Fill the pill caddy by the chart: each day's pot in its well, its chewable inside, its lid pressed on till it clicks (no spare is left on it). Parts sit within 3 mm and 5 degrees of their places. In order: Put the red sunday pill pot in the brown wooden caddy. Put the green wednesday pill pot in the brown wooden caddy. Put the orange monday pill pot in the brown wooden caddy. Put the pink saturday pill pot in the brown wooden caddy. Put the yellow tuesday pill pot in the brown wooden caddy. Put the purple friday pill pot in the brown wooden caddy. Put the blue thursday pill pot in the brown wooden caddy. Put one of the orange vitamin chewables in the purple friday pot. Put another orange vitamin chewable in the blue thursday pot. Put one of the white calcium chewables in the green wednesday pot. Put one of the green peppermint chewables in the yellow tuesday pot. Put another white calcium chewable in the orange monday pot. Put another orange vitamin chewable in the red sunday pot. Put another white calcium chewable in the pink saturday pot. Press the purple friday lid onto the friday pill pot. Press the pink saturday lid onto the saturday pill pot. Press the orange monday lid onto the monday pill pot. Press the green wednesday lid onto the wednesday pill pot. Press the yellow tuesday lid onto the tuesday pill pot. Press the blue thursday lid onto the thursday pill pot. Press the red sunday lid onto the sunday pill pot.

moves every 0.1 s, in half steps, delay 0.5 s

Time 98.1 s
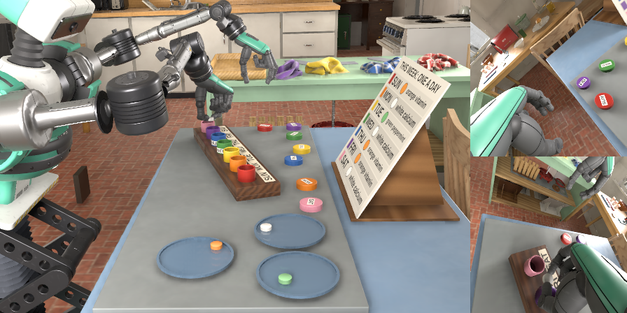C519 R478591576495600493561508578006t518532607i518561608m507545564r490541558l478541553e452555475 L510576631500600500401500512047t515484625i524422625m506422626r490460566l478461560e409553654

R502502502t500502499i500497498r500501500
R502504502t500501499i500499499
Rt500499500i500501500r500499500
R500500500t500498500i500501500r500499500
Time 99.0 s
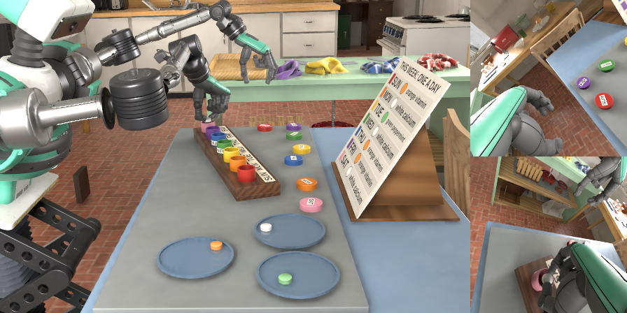C519 R477593581495600493561508579007t518532606i518561608m507545564r490542558l478541553e452554482 L510576631500600500401500512047t515484625i524422625m506422626r490460566l478461560e409553654

R517448485509500493500m500499505r500500502l501498503
R511464489m500499504r500500502l501498503
R504486496502500498500r500500502l500500502
Rr500500502l500500502
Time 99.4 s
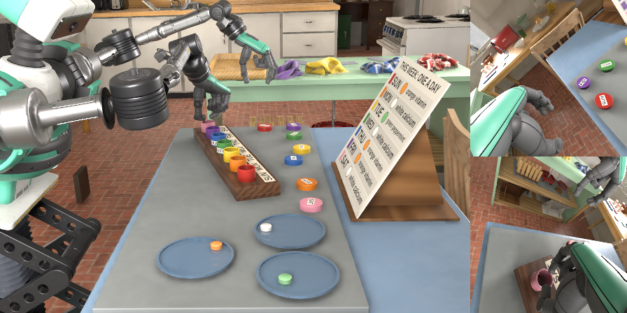C519 R477592581495600494561507579013t517527607i518565608m507545565r490541559l478541553e452554481 L510576631500600500401500512047t515484625i524422625m506422626r490460566l478461560e409553654

hold
Rr500500501l500500501
Rt501498504i500503506m499500505
Rt501489513i501515514m499502521
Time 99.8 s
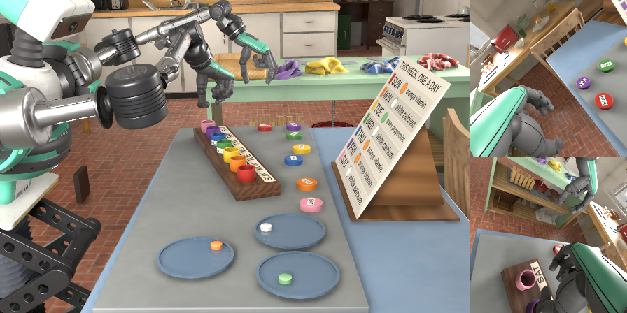C519 R480583578500600500561500579017t517525606i517569608m507544573r491540563l479538557e451552477 L510576631500600500401500512047t515484625i524422625m506422626r490460566l478461560e409553654

Rt501476517i502528516m498523542r500501501
Rt499472513i503528510m500555545l500500501
Rt500474504i506520502m501554529
Rt498485499
Ri504504499m501518500
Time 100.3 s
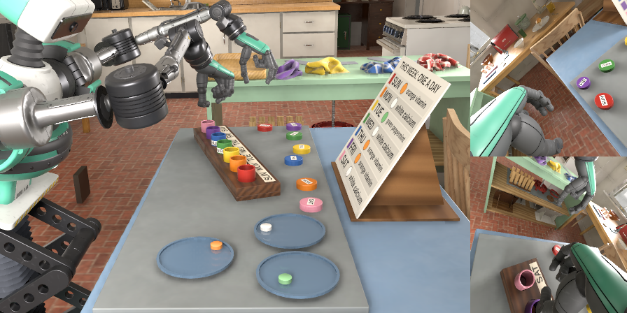C519 R481583578500600500561500579018t517524607i517570610m506543575r491539565l479539559e451552477 L510576631500600500401500512047t515484625i524422625m506422626r490460566l478461560e409553654

hold
Rt499499500
hold
R503500490500502500500t500511502i500495501m500495500 L505502492t500504500i500496500m500496500
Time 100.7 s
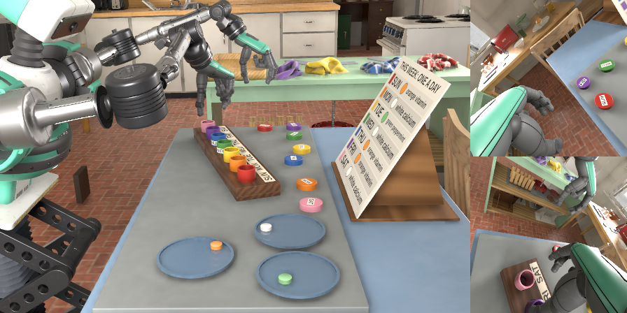C519 R481583578500600500561500579085t517495624i520602625m505588625r491540566l479539559e451552477 L510576631500600500401500512047t515484625i524422625m506422626r490460566l478461560e409553654

R513500469500504500500t500517501i500490501m500489500 L520506474
R527500441500508500500t500515501i500488501m500488500e498498448 L538514453
R539500416500514500500t500511500i500488500m500488500 L558520431
R546500400500516500500i500488500m500488500 L569526418e567480464
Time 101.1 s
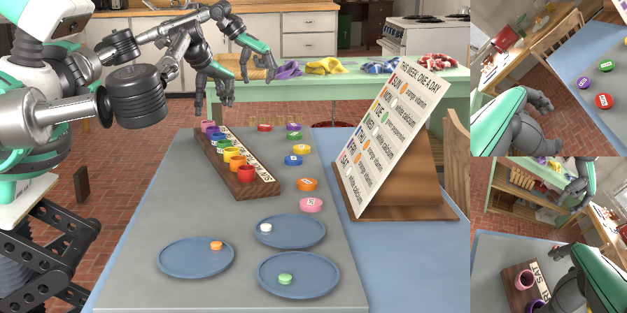C519 R481583578500600500561500579096t515488623i524606624m506606625r491540566l478539560e451552477 L510576631500600500401500512047t515484625i524422625m506422626r490460566l478461560e409553654

R547502394500516500500t500507500i500489500m500488500 L571532414e570482454
R547502394500516500500t500507500i499500500m500499500r499500499l500501499 L565540420e564492454
R547500396500516500500t499500500i500499500m500499500r499500500l500501500 L556558431e553502459
R547500396500516502500t500499500i500499500m500499500 L542568450
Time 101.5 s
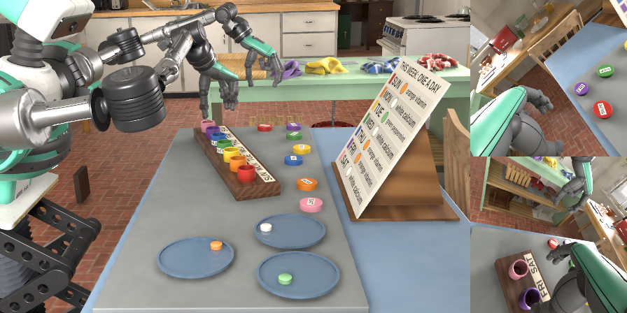C519 R484583570500600500564499577076t515504624i524595626m506595625r491540566l478539560e451552471 L516578625499600500401499512054t515488625i524419625m506418626r490460566l478461560e413552652

R549500395500518502500t500503500i500495500m500495500r500500499l501500499 L520564474
R547502396498518500500t500502500i500498500m500497500r501500500l501500500 L503548494
R547500396498516500500t500503500i500499500e474502450 L498524502
R547500396498516500500t500499500r500500501e472500452
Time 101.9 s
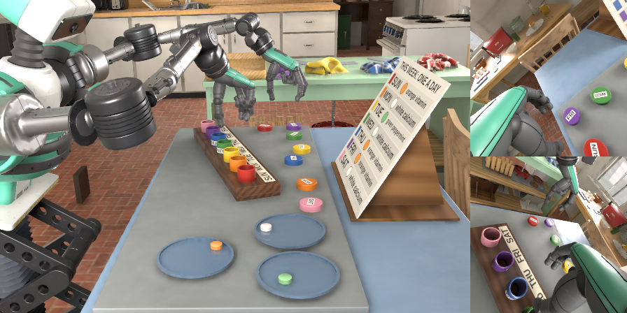C519 R494583548501600501573499568059t515512625i523586626m506585625r490540566l478539559e449554455 L530586608499600500401499512054t515488625i524418625m506418626r490460566l478461560e427549643

R547500396500516500500i500499500e472504456
R547502396500516500500e475506462
R549500395500518500500e477504468
R547502396498518500500e480504474
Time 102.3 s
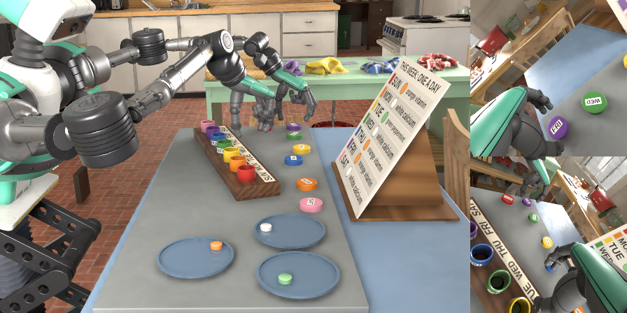C519 R504584526500600501581499559055t515513625i524582626m506582625r490540565l479539559e444556442 L534598603499600500401499512054t515488625i524418625m506418626r490460566l478461560e432552640

R547504394498516500500e482504477
R547510396500516500500
R546526400500516500500
R537540417500516498500
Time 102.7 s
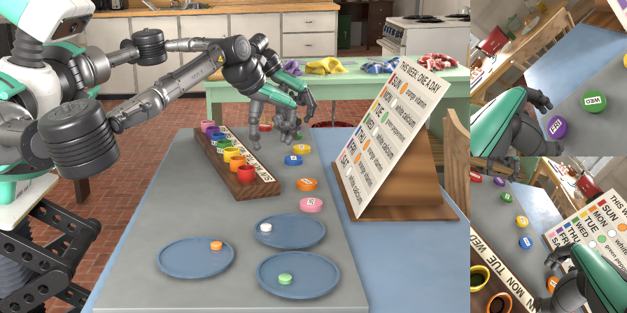C519 R514584504500600501587499549055t515512625i524582626m506582625r490540566l479539559e438557432 L534598603500600500401500512054t515488625i524418625m506418626r490460566l478461560e432552640

R522554452498514498500
R506556481498510500500
R500538498
R500518500
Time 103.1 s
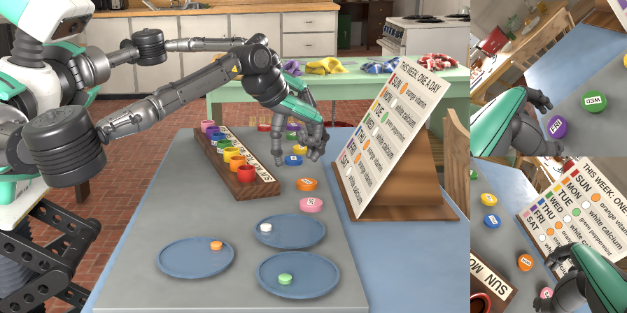C519 R524585482499600501592500538055t515512625i524582626m506582625r490540566l479539559e434558427 L534598603500600500401500512054t515488625i524418625m506418626r490460566l478461560e432552640

hold
hold
R498498502
hold
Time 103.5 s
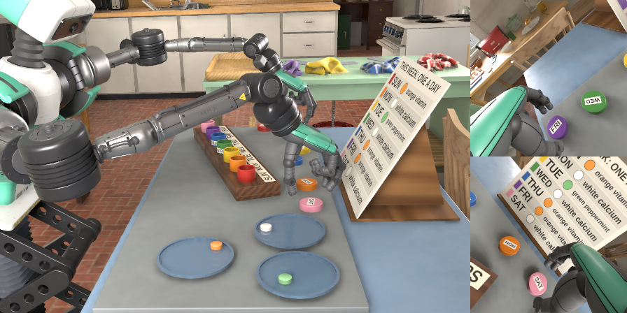C519 R528596473499600501595500530055t515512625i524582626m506582625r490540566l479539559e432562425 L534598603500600500401500512054t515488625i524418625m506418626r490460566l478461560e432552640

L500506500
L500520500500500498500
L500530502
R500500500 L500526502
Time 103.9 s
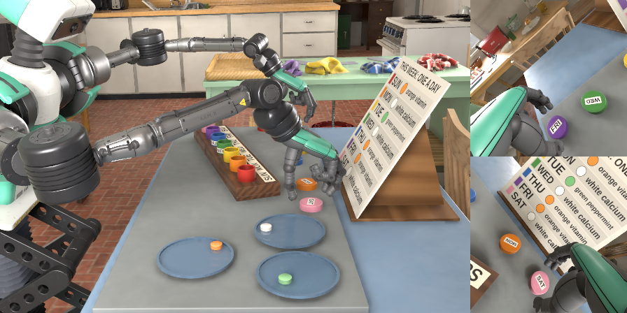C519 R528597473500600500595500530055t515512625i524582626m506582625r490540566l479539559e432563425 L534598603500600500401500512054t515488625i524418625m506418626r490460566l478461560e432552640

L500516500
L498508500
L498506500
hold
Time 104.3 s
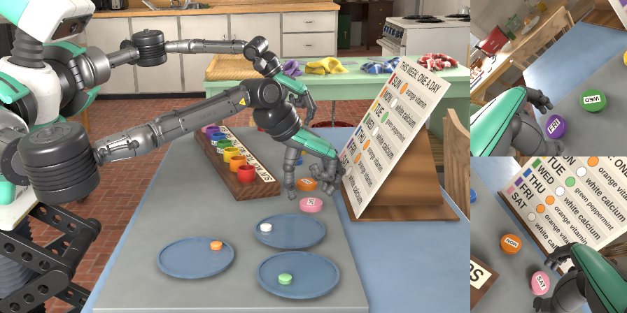C519 R528597473500600500595500530055t515512625i524582626m506582625r490540566l479539559e432563425 L534601603500600499401500512054t515488625i524418625m506418626r490460566l478461560e432553640

hold
L500502500t500495500i500504500m500504500
L498498500t500494500i500505500m500505500
Li500505500
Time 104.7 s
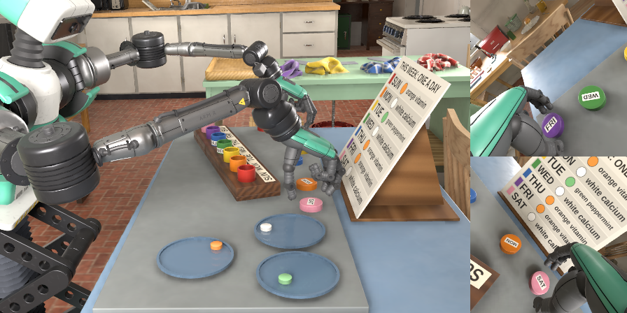C519 R528597473500600500595500530055t515512625i524582626m506582625r490540566l479539559e432563425 L534603603501600499401501512054t515488625i524418625m506418625r490460566l478461560e432554640

Lt500495500i500505500m500505500
Lt500496500i500505500m500505500
Lt500496500i500505500m500505500
Lt500496500i500505500m500505500
Lt500500499i500501500m500505500
Lt500494499i500503499m500503499
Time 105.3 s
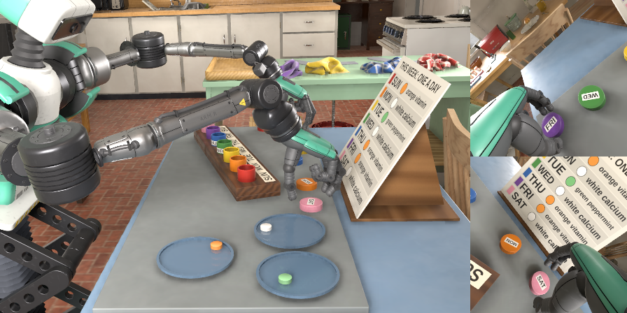C519 R528598473500600500595500530055t515512625i524582626m506582625r490540566l479539559e432563425 L534603603500600499401500512046t515484625i524423625m506422625r490460566l478461560e432554641

Lt501481496i499508498m500507497r500500498l501500498
Lt503469492i498514497m500512496r500500497
L500494500t503468490i498515496m500514495l501500497
L500474500t503469490i498516496m500515495r500500497
